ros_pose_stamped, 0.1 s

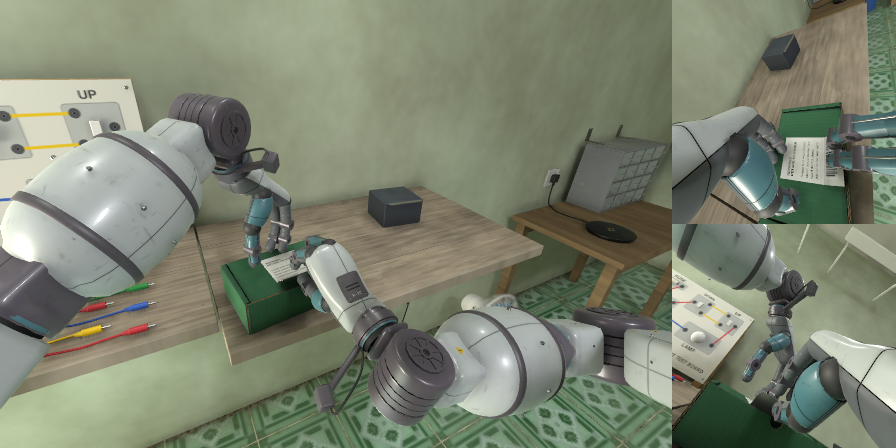R 742 30 921, 90 7 -43, 42 4 90, 8, tips 21 39 153, 30 67 154, 6 66 154. L 826 71 922, -12 14 -98, -65 74 18, 57, tips 21 -23 153, 29 -104 156, 5 -96 156. Base. Camera 298 191 1250, 79 -40 -46, -44 -90 2
right_pose: {position: {x: 0.7422, y: 0.0302, z: 0.9206}, orientation: {x: 0.572, y: 0.621, z: 0.394, w: 0.363}}
right_gripper: {position: 0.0078}
right_thumb: {thumb_x: 0.0214, thumb_y: 0.0386, thumb_z: 0.1528}
right_index: {index_x: 0.0296, index_y: 0.0672, index_z: 0.1544}
right_middle: {middle_x: 0.0059, middle_y: 0.0664, middle_z: 0.1543}
left_pose: {position: {x: 0.8261, y: 0.0706, z: 0.9215}, orientation: {x: 0.351, y: -0.932, z: -0.086, w: 0.030}}
left_gripper: {position: 0.0570}
left_thumb: {thumb_x: 0.0214, thumb_y: -0.0228, thumb_z: 0.1534}
left_index: {index_x: 0.0292, index_y: -0.1042, index_z: 0.1556}
left_middle: {middle_x: 0.0054, middle_y: -0.0962, middle_z: 0.1557}
base: {forward: 0.0000, left: 0.0000, turn_left: 0.000}

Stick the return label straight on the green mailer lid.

right_pose: {position: {x: 0.7429, y: 0.0306, z: 0.9211}, orientation: {x: 0.571, y: 0.621, z: 0.394, w: 0.364}}
right_gripper: {position: 0.0061}
right_thumb: {thumb_x: 0.0214, thumb_y: 0.0426, thumb_z: 0.1523}
right_index: {index_x: 0.0296, index_y: 0.0655, index_z: 0.1543}
right_middle: {middle_x: 0.0060, middle_y: 0.0661, middle_z: 0.1543}
left_pose: {position: {x: 0.8158, y: 0.1053, z: 0.9297}, orientation: {x: 0.354, y: -0.931, z: -0.087, w: 0.030}}
left_gripper: {position: 0.0517}
left_thumb: {thumb_x: 0.0213, thumb_y: -0.0223, thumb_z: 0.1534}
left_index: {index_x: 0.0297, index_y: -0.0950, index_z: 0.1551}
left_middle: {middle_x: 0.0054, middle_y: -0.0939, middle_z: 0.1547}
base: {forward: -0.0001, left: 0.0000, turn_left: 0.000}
